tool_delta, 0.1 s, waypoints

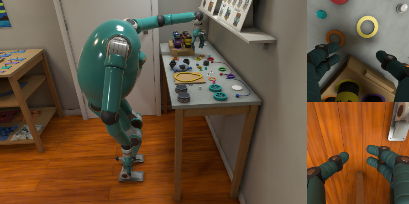R -202 1121 1006, -1 100 -1, -4 1 100, 30, tips 0 -24 145, 12 23 147, -12 23 147. L 324 529 1711, 2 100 1, -80 3 -60, 62, tips 0 40 145, 12 -39 147, -12 -39 146. Base. Camera 1435, -2 51 86, 100 4 0

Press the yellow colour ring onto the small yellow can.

R500500501500501500499t500500500i500500500m500500500 L533520528499500509501t500500500i500499500m500500500 B500500500
